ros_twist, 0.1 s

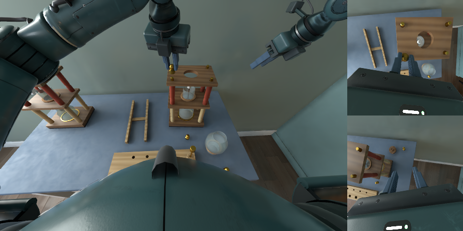R 518 -347 324, 47 18 -86, 35 -94 0, 40. L 490 -17 340, 33 -11 -94, -33 -94 0, 18. Base. Head -3 50. Camera 106 -4 532, 64 -3 -77, -5 -100 0

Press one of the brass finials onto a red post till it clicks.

right_twist: {linear: {x: 0.000, y: 0.000, z: 0.000}, angular: {x: 0.00, y: 0.00, z: 0.00}}
right_gripper: {position: 0.040}
left_twist: {linear: {x: 0.001, y: 0.000, z: -0.017}, angular: {x: 0.00, y: 0.00, z: 0.00}}
left_gripper: {position: 0.013}
cmd_vel: {linear: {x: 0.000, y: 0.000}, angular: {z: 0.00}}
head: {pan: 0.00, tilt: 0.00}
